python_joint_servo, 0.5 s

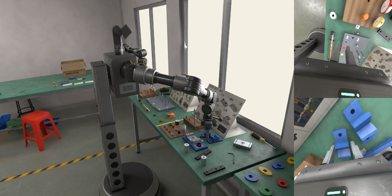R joints 80 46 -116 78 -56 0 -27, 522 -435 18, 0 0 -100, -51 -86 0, 46. L joints 116 70 -123 131 -78 1 59, 361 430 217, 0 0 -100, 100 1 0, 18. Torso joints 813. Base. Camera -257 -1482 810, 30 88 -36, 94 -34 -7
right.servo_j([1.389, 0.810, -2.022, 1.356, -0.976, -0.002, -0.463])
right.gripper.move(0.046)
left.servo_j([2.017, 1.222, -2.139, 2.289, -1.366, 0.020, 1.032])
left.gripper.move(0.018)
torso.move(0.813)
base.move(0.000, 0.000, 0.000)

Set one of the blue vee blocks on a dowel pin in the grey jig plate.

right.servo_j([1.387, 0.812, -2.021, 1.355, -0.974, -0.001, -0.465])
right.gripper.move(0.024)
left.servo_j([2.017, 1.221, -2.139, 2.290, -1.366, 0.020, 1.033])
